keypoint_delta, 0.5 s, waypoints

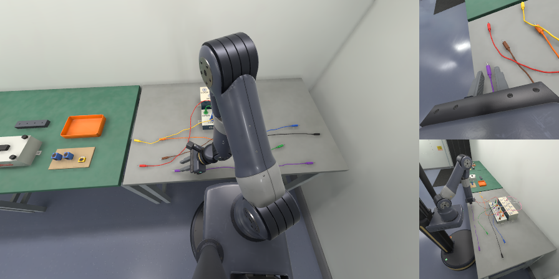R -120 686 254, -74 67 -4, -6 -1 100, 26. Base. Camera 740, 0 87 50, 100 0 0

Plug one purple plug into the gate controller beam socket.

R487520496497498505498498496 B500500500
